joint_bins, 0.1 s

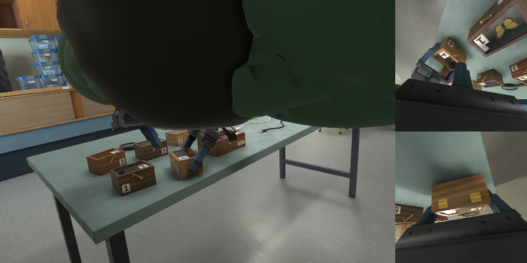R joints 78 -5 -73 38 94 -59 -43, 1040 272 36, 15 63 -77, -97 23 -1, 100. L joints 93 38 -97 54 120 -72 -51, 1050 357 112, 13 -46 -88, 89 45 -10, 0. Torso joints 568. Camera 423 628 298, 81 -53 -24, -57 -82 -9

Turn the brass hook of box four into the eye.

128 128 127 129 126 130 133 213 131 129 127 128 129 126 128 1 128
